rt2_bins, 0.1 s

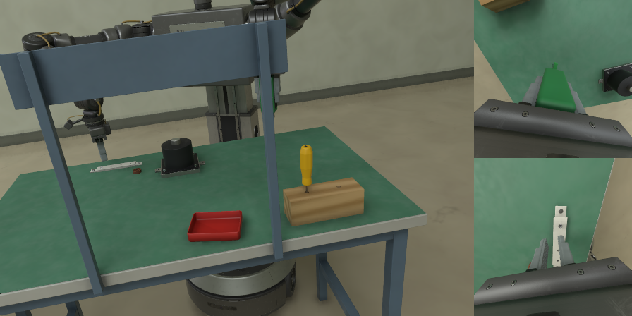R 429 -293 58, 0 1 -100, -74 -67 0, 21. L 396 316 255, 0 0 -100, 0 -100 0, 42. Base. Camera 1487 617 575, -85 -33 -41, -31 94 -10

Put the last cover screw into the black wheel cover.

0 127 123 121 128 128 123 207 128 128 128 128 128 128 185 128 128 128
